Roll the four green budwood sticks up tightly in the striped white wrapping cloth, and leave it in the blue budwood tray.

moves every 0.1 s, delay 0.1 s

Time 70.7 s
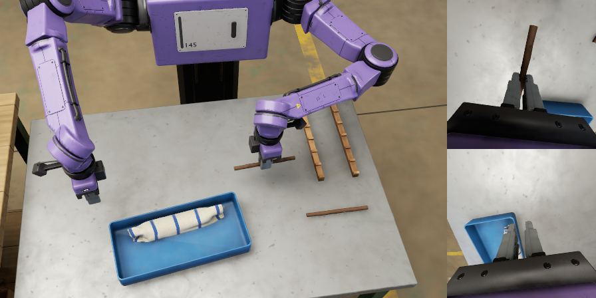C557 R418768391500600500471500596017e398685467 L522789429500600500523500403012e595738474

L468531516e482516489
L482535509e488522495
L492535505
L497527502
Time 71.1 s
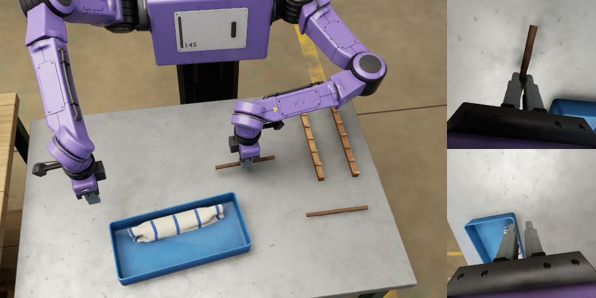C557 R418768391500600500471500596017e398685467 L512798434500600500522500403012e588742470

L499518500
L500510500
hold
hold
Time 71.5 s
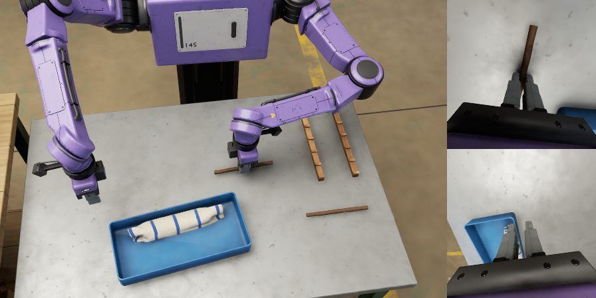C557 R418768390500600500471500596017e398685467 L511804434500600500522500403012e587746470

hold
hold
L500500500500500500510
L500499500500500500507
hold
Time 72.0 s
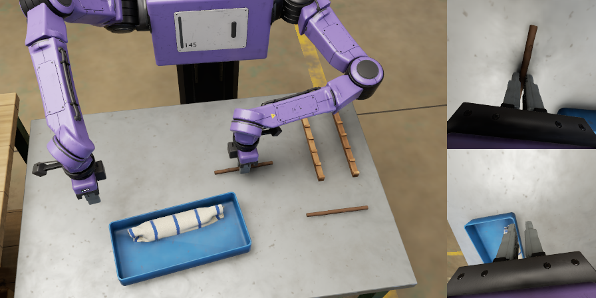C557 R418768390500600500471500596017e398685467 L511805434500600500522500403022e587746470

hold
L500498500
L500495500
L500487500
L500477500e500488498
